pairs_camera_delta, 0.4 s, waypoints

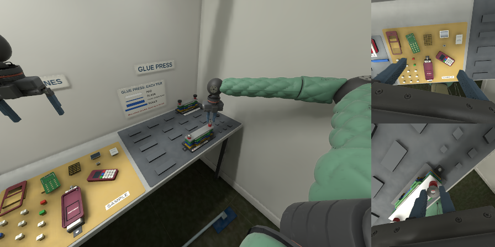R 155 -22 766, 0 81 58, 99 -6 9, 27. L -512 -31 431, 0 81 58, 92 -22 31, 110. Base. Camera 551, 0 -81 -59

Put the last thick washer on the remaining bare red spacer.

R: position x=+0 y=+15 z=+10 rotation rx=+0.1 ry=+0.0 rz=+0.1 grip=-5 | L: position x=+0 y=+0 z=+0 rotation rx=+0.0 ry=+0.0 rz=+0.0 | base forward=+0 left=+0 turn_left=+0.0
